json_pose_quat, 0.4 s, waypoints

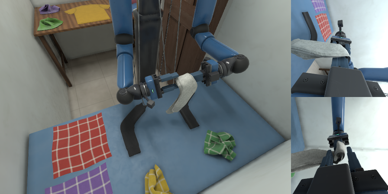R 383 -88 1009, 16 97 21, -37 -13 92, 41. L 403 -46 1017, -16 -97 -20, -37 -13 92, 3. Base. Camera 718 -380 1444, -55 25 -79, 39 92 2
{"right": {"position": [0.383, -0.088, 1.009], "rotation": [0.197, -0.059, 0.628, 0.751], "gripper": 0.041}, "left": {"position": [0.403, -0.046, 1.017], "rotation": [0.628, 0.750, -0.197, 0.058], "gripper": 0.003}, "base": [0.000, 0.000, 0.000]}

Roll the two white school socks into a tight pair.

{"right": {"position": [0.387, -0.074, 1.013], "rotation": [0.199, -0.056, 0.628, 0.750], "gripper": 0.009}, "left": {"rotation": [0.628, 0.750, -0.198, 0.059], "gripper": 0.000}, "base": [0.000, 0.000, -0.001]}
